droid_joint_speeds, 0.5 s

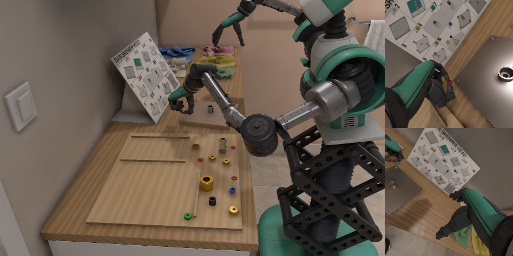R joints 75 99 -35 131 -88 80 -143, 400 -328 239, 0 0 -100, 100 0 0, 96, tips 15 -12 123, 21 106 124, 4 106 125, -13 107 122, -28 104 102. L joints 71 24 -60 95 47 -76 29, 568 -12 52, -1 0 -100, -86 51 1, 5, tips 18 -32 107, 19 -60 108, 6 -45 65, -10 -41 58, -21 -41 52. Torso joints 212. Base. Camera 398 1110 625, 10 -87 -49, -99 -10 -3

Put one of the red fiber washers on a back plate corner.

[0.00, 0.00, 0.00, 0.00, 0.00, 0.00, 0.00, 0.00, 0.000, 0.000, 0.000, 0.000, 0.000, 0.000, 0.000, 0.000, 0.000, 0.000, 0.000, 0.000, 0.000, 0.000, 0.000, 0.00, -0.08, -0.03, -0.12, -0.06, 0.03, 0.03, 1.00, 0.000, 0.000, 0.000, 0.000, 0.000, 0.000, 0.000, 0.000, 0.000, 0.000, 0.000, 0.000, 0.000, 0.000, 0.000, 0.000, 0.000, 0.000, 0.000]
